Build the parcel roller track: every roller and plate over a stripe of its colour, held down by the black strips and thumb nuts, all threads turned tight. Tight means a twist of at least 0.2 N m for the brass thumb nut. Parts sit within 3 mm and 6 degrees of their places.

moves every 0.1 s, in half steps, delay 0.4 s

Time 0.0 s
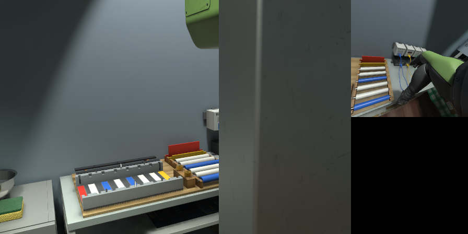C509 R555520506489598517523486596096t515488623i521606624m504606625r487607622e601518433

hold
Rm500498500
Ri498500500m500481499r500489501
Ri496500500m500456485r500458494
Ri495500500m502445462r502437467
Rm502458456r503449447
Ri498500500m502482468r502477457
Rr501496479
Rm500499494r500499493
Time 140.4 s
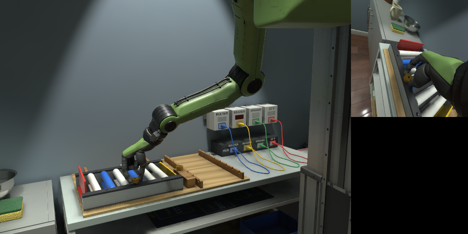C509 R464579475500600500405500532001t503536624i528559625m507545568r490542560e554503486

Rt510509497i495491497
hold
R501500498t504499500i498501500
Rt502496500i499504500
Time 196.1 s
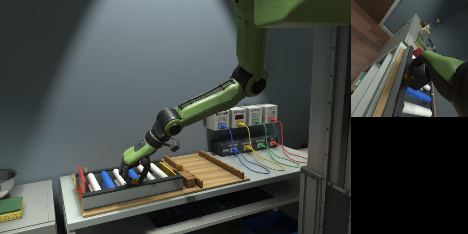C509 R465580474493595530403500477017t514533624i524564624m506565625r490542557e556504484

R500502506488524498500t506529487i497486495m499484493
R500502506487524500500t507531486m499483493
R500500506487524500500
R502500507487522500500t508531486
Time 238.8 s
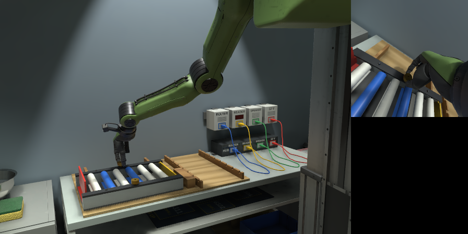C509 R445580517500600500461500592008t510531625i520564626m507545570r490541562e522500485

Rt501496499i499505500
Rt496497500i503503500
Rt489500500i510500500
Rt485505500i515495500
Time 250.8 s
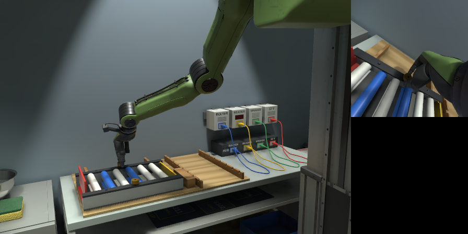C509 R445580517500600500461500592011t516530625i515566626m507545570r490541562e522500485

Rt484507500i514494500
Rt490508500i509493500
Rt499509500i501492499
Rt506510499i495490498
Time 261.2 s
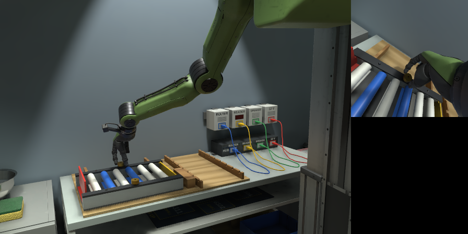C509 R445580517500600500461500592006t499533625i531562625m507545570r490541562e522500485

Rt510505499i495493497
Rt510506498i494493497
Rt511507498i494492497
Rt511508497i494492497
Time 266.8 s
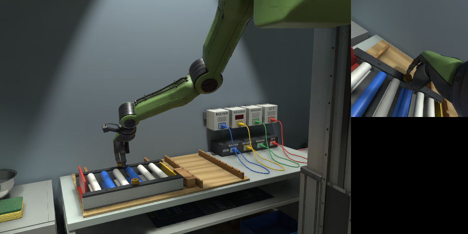C509 R445580517500600500461500592014t507528625i524568625m507545570r490541562e522500485

Rt508506500i495493499
Rt508505499i495494498
Rt509505499
Rt511505498i495494497
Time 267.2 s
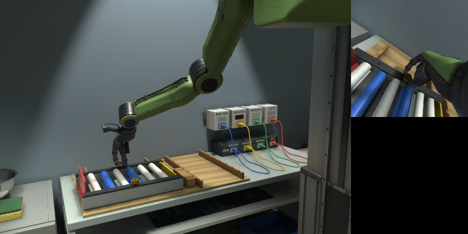C509 R445580517500600500461500592000t502537624i529559625m507545570r490541562e522500485

Rt512505498i494494497
Rt513506498i493494497
Rt513507498i493493498
Rt513508498i494492498
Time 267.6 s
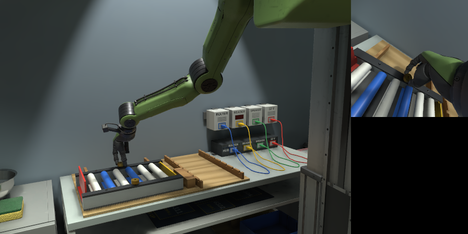C509 R445580517500600500461500592002t503536624i526560625m507545570r490541562e522500485

Rt513509498
Rt510508498i499492498
Rt509502499i499498499
Rt508496500i498504499
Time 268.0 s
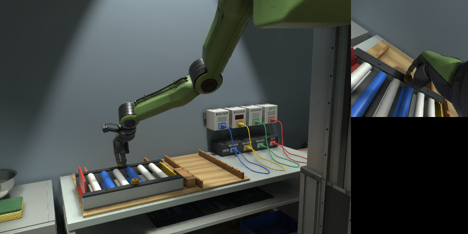C509 R445580517500600500461500592007t507532624i519564626m507545570r490541562e522500485

Rt507496500i498505499
Ri499504500
Rt501498500
Rt499499500i500501500
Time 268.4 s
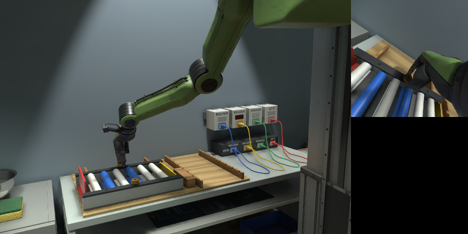C509 R445581517500600500461500592010t512530624i516565626m507545570r490541562e522500485

Rt499500500
Ri500499500m500500501
Rt499499500m500499504r500499503
Rr500499504
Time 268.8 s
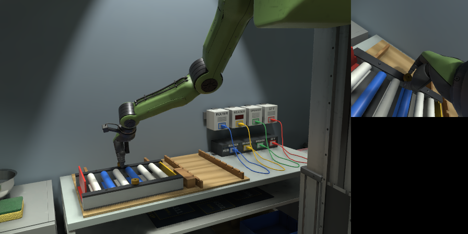C509 R445580517500600500461500592016t517526624i514570625m507545570r490541562e522500485

Rt499497500i501500500
R501494498501500498500i500501500
R501490498502498494500
R498486499505492491500
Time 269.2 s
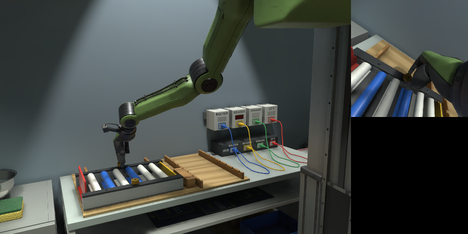C509 R445580517500600500461500592016t516526624i515569625m507544572r490541564e522500485

R496484499506486489500
R499488497508476490500
R499492496508468490500
R501494496508464490500
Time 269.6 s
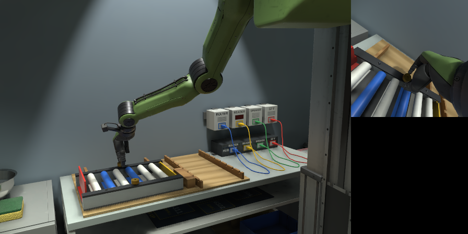C509 R445579517503600501460500592018t515524624i515570625m507544574r490540566e522500485

R501496496510464491500
R499496496510464491500
R499496496510464491500
R499498496510464489500
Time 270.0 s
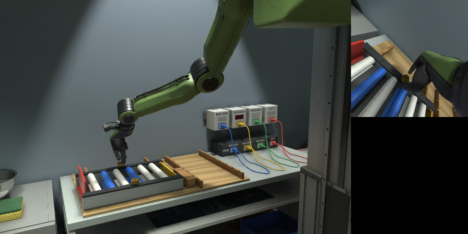C509 R445576516510599508443499582018t515523624i515570625m507544574r490540566e523500486

R499498496512466489500
R501498496512468491500
R501498496509470493500
R499498496508478494500
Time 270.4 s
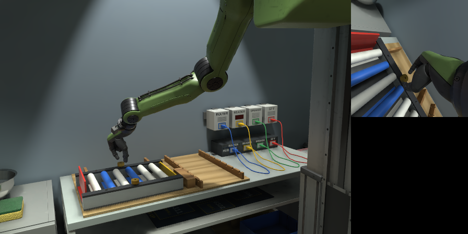C509 R445576516513597519422498563019t515523624i515570625m507544574r490540566e526499488

R499498497506488496500
hold
R501500498500498500500
hold
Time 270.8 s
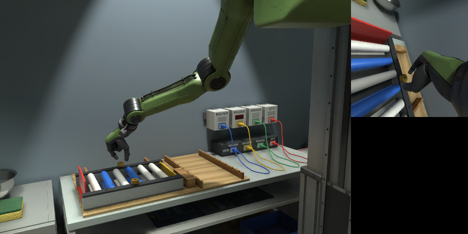C509 R445575516514594530410500543019t515523624i515570625m507544574r490540566e528499489

hold
hold
Rt500496501i501506501m499500505
Rt500484502i502515502m499503522
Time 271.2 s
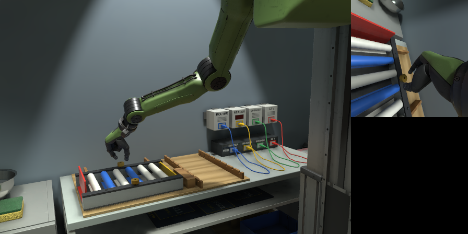C509 R445575516514594532408500539019t515523624i515570625m507544574r490540566e529499490

Rt500473501i504525501m497531546
Rt500473499i504527498m499554545
Rt500479497i506518498m499552527
Ri505511497m503535506
Ri504504499m502516499
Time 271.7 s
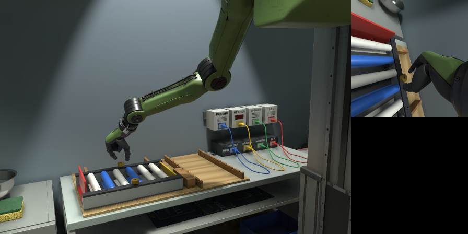C509 R445575516514594532408500539033t515514626i516581627m506544589r490540566e529499490

hold
Rt500504501i501496500m501495499
R499498502t500511501i500488501m500488500
Rt500514501i500487500m500488500
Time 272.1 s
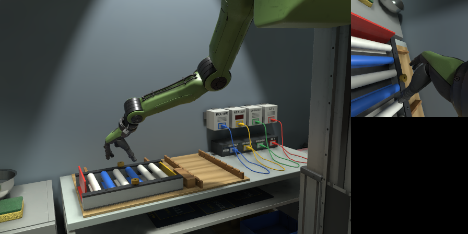C509 R445575516514594532408500539096t515490624i522603625m505598626r490540566e529499490

Rt500512500i500489500m500487500
Rt500511500i500490500m500488500
Rt500512500i500488500m500488500
Rt500513500i500489500m500488500
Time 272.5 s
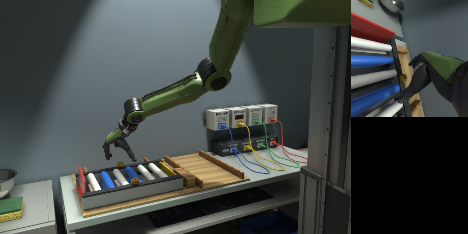C509 R445575516514594532408500539090t515493624i524598626m506599625r490540566e529499490

Rt500511500i500488500m500488500
Rt500510500i500490500m500489500
Rt500508500i500494500m500495500
Rt500503500i500496500m500497500
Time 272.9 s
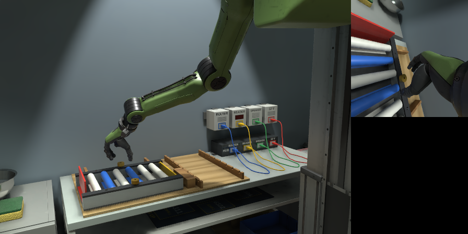C509 R445575516514594532408500539060t515509625i524583626m506583625r490540566e529499490

Ri500499500m500499500
Rt500505499i500496499m500496499r500500499
Rt500501500i500499500m501500500r499500500
Rt500501500m500501500r499500500
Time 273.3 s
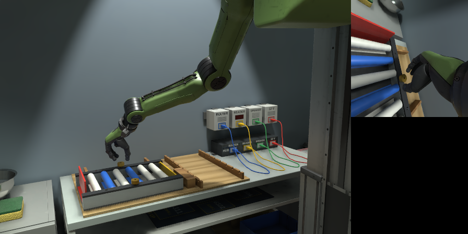C509 R445575516514594532408500539034t515522625i524570626m506570625r490540566e529499490

R500502500i500502500r500500501
R500506500i500501500r501500500
R500514500497500501500
R500518500m500499500
R502520501497500501500
R500518500497500501500
